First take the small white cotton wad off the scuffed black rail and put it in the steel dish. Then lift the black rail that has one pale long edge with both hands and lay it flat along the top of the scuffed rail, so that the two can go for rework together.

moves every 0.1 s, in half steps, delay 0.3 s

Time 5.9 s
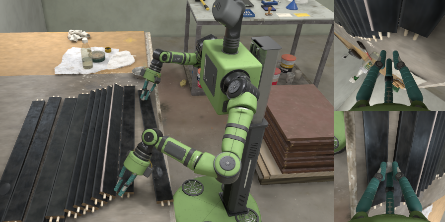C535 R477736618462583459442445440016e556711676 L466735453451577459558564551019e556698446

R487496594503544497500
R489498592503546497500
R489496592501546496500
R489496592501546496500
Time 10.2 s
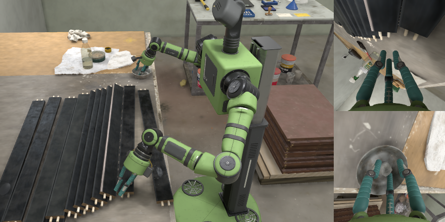C535 R467746701459589521421453540042e557711675 L466735453451577459558564551019e556698446

R504434493496502501500
R498442487492508503500
R493460479486516506496
R485482469479522507500
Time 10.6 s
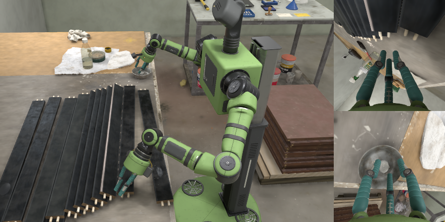C535 R467738700458588521421453540044e556709677 L466735453451577459558564551019e556698446

R481496465475526512493e480524483
R480506464472528512500e480530478
R480510461472528512497
R478508462472528512500
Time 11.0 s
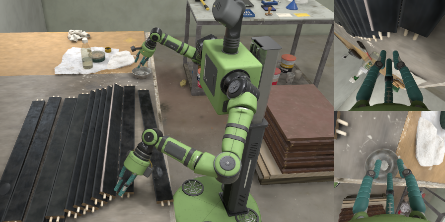C535 R466731696457589517427455552038e553710677 L466735453451577459558564551019e556698446

R480508461472528512497
R478506462472528512500
R480508461472528512496
R478508462472528512500
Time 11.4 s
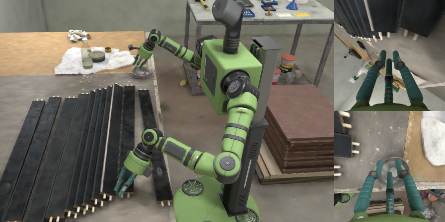C535 R462733689452587509441461571032e550715672 L466735454451577459558564551019e556698446

R478508462472528512500
R478506462472528512500
R478506462473528513494
R478506462473528513500
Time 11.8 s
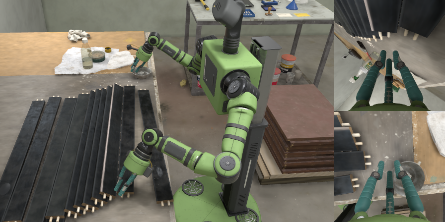C535 R458734682447585503458471586027e548720667 L466735453451577459558564551019e556698446

R478508462472528512500e488534452
R480506464472528512500
R481506465473526510497
R485506472480520509500
